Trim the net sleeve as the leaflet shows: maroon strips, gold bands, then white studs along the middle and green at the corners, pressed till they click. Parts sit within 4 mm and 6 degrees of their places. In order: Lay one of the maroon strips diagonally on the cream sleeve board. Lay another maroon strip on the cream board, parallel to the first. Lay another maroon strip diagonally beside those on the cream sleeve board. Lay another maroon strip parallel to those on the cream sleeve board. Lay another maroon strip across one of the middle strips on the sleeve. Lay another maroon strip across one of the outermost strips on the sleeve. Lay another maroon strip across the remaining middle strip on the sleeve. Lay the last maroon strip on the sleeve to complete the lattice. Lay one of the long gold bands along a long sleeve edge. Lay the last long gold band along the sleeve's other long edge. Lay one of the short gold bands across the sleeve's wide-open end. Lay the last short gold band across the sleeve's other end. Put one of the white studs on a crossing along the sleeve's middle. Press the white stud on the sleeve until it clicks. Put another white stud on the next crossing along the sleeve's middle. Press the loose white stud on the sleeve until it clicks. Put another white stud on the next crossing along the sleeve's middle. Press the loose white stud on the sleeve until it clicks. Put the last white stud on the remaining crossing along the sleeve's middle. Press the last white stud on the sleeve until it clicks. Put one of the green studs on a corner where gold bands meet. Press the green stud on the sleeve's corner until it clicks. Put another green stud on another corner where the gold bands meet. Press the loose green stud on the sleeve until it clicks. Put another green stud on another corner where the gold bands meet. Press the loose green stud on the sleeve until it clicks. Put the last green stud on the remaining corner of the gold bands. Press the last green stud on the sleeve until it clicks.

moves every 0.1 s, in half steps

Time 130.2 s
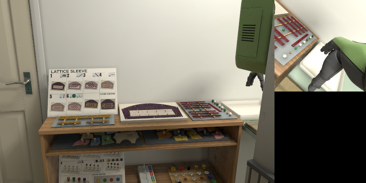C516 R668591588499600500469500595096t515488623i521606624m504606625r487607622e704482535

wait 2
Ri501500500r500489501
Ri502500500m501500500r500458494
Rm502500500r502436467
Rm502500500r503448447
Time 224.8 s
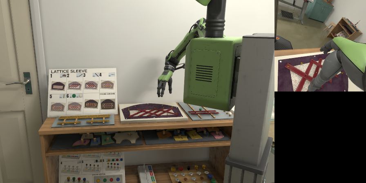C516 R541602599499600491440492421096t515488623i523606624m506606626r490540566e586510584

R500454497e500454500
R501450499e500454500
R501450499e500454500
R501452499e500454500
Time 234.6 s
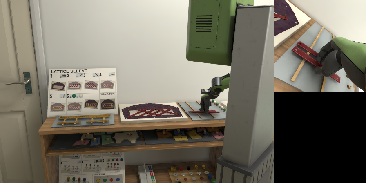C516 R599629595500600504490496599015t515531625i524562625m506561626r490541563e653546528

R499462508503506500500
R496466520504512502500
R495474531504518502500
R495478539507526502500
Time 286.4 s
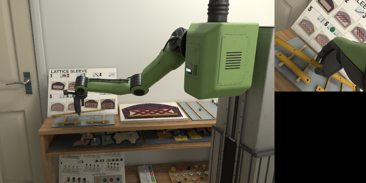C516 R415622568496600508464491593015t514531624i524561626m506561625r490540563e501577541

R505512397497466497500
R509510396496466496500
R513506395497466497500
R518498396497466500500
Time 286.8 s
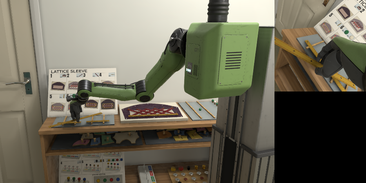C516 R417623546497600506442493581015t514531624i524561626m506561625r490540563e507584537

R525494398497466500500
R530492401497468500500
R527494419497474500500
R522498440497480500500
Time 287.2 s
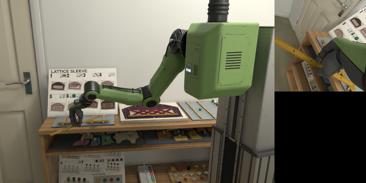C516 R423621527495600503425494566015t514531624i524561626m506561625r490540563e513589534

R512500468
hold
hold
R499502499
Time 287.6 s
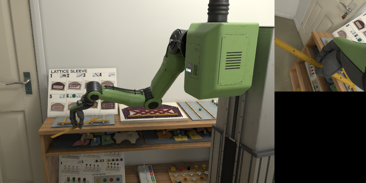C516 R424621523495600502423495563015t514531624i524561626m506561625r490540563e515590533

hold
hold
B500500498
B500500490
B500500478
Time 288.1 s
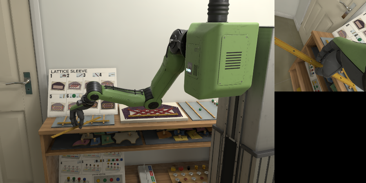C516 R425622524495600502423495564015t514531624i523561626m506561625r490540563e515590533

B500500466
R501500501 B500500455
R501500501 B500500446
R501500501 B500500437
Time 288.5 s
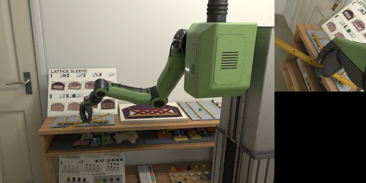C516 R434622542496600503431495573015t514531624i523561626m506561625r490540563e525590540

B500500430
R501498501 B500500424
B500500421
B500500419
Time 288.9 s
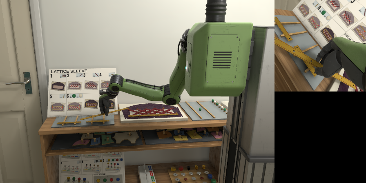C516 R455621570496600504449495586015t514531624i524561626m506561625r490540563e544590549

R501500499 B500500418
B500500419
B500500422
B500500427
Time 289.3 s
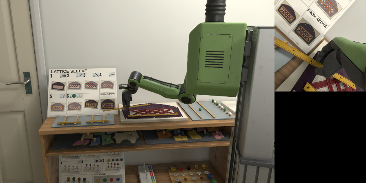C516 R485622594497600505470495595015t514531624i523561626m506561625r490540563e566590553

B500500433
B500500441
B500500450
B500500460
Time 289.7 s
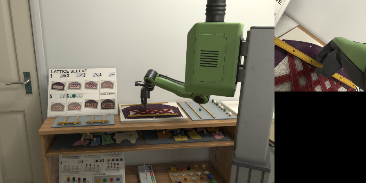C516 R511622608498600505487495599015t514531624i523561626m506561625r490540563e583590553

R497500500 B500500472
B500500483
R497498500
hold
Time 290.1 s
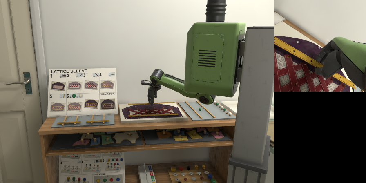C516 R519622611498600505493495600015t514531624i523561626m506561625r490540563e588590552

hold
hold
hold
R496508498500498503500
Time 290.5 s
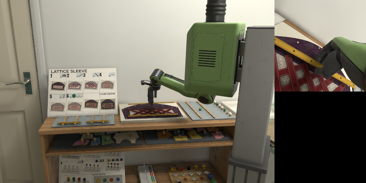C516 R519621611498600505493495600015t514531624i523561626m506561625r490540563e588590552

R493516495
R493522495499498501500
R495520497497498500500
R496514498
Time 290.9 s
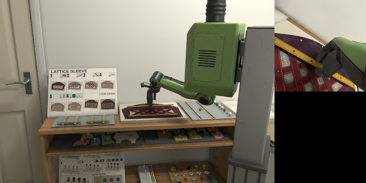C516 R517626611497600503491496600015t514531624i523561626m506561625r490540563e587591551

hold
hold
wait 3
R503500500
hold
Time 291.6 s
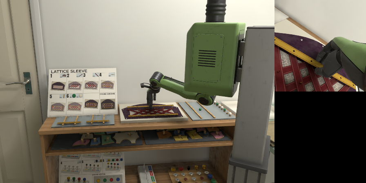C516 R518626611497600503491496600015t514531624i523561626m506561625r490540563e587592551

hold
hold
R499502499
R500504500
R500506500499500501500
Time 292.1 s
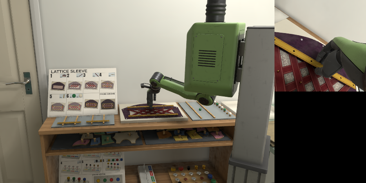C516 R518626611497600503491496600015t514531624i523561626m506561625r490540563e587592551

R500508500
R500510500
R500508500
hold
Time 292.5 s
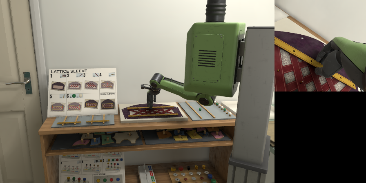C516 R518628611497600503491497600015t514531624i523561626m506561625r490540563e587592550

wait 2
Rt500502500i500499500m500499500
R500500500t500501500i500499500m500499500
Rt500498500i500502500m500502500
Rt500497500i500503500m500503500
Rt500496500i500504500m500504500
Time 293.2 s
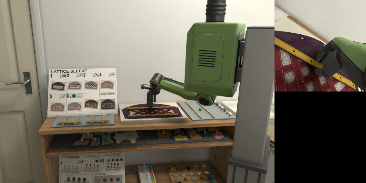C516 R518628611497600503491497600019t513529624i524562626m506563625r490540563e587592550

hold
hold
Rt500498500
R500498500
R500494500500502500500
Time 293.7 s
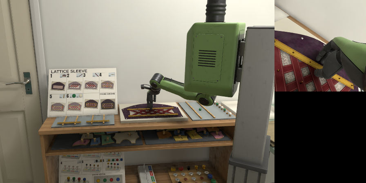C516 R518628611497600503491497600025t513526624i524565626m506566626r490540563e587592550

R500488500t501501500i500502500r500500501
R499482499i500501500m500501500r500500502
R499478499501502499500
R499474501t501501500r500500502
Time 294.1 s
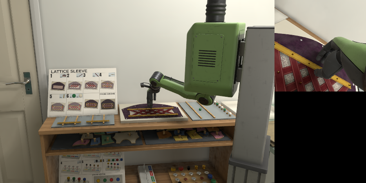C516 R518625611497600503493497600025t514527624i524566626m506566626r490540564e587591551

R496472504504502502500
R491472508505500503500
R494480505
R503500495499500499500
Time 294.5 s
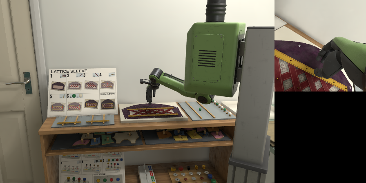C516 R516620612495600506493494600024t515527624i524566626m506567626r490540566e586590553

R508510491496502496500
R507508493
R501502499
hold
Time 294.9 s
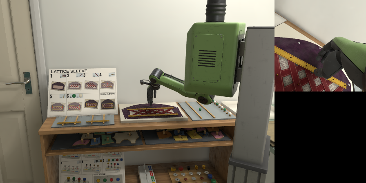C516 R518621611497600504494496600024t515527624i524566626m506567626r490540566e586591552

hold
B500500502
B500500508
B500500518
B500500529
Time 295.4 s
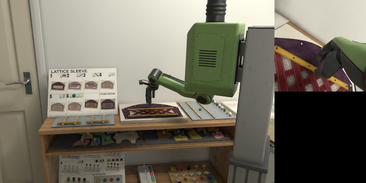C516 R514621609497600504491496600024t515527624i524566626m506567626r490540566e584591552

B500500538
R497500500 B500500547
B500500555
R499498499 B500500562
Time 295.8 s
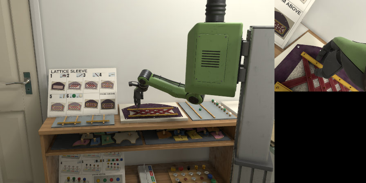C516 R495621600497600503479496598024t515527624i524566626m506567626r490540566e572591553

B500500568
R499500499500498500500 B500500574
R499500499 B500500578
B500500581
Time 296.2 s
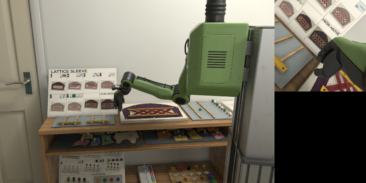C516 R467621581496600503458496591024t515527624i524566626m506567626r490540566e552591550

B500500584
B500500585
B500500585
B500500583
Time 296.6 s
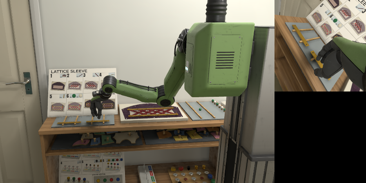C516 R440621551496600502437496578024t515527624i524566626m506567626r490540566e530591542

B500500580
B500500576
B500500572
B500500566
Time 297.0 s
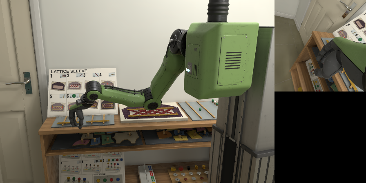C516 R423621519495600501421496562024t515527624i524566626m506567626r490540566e512591530

B500500559
B500500551
B500500543
R501500501 B500500533
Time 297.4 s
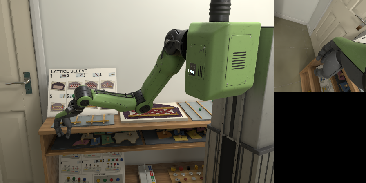C516 R415621495495600500413496549024t515527624i524566626m506567626r490540566e502591520

B500500524
B500500514
R501500501500502500500
hold
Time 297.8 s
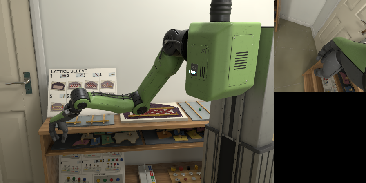C516 R414621487495600500411496545024t515527624i524566626m506567626r490540566e499591517

hold
hold
hold
R487504522501510499500
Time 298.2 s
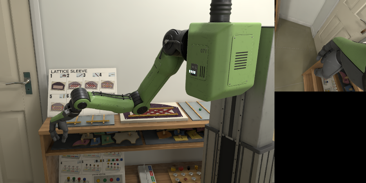C516 R414621488496600500411496546024t515527624i524566626m506567626r490540566e499591517

R473510548503520497500
R460512573503530497500
R456512589504534499500
R459508598504538499500
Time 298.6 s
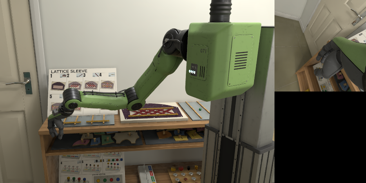C516 R405624504498600503423497564024t515527624i524566626m506567626r490540566e494587518

R466504600503538500500
R473500602504540502500
R480498604504538502500
R485496604504538502500
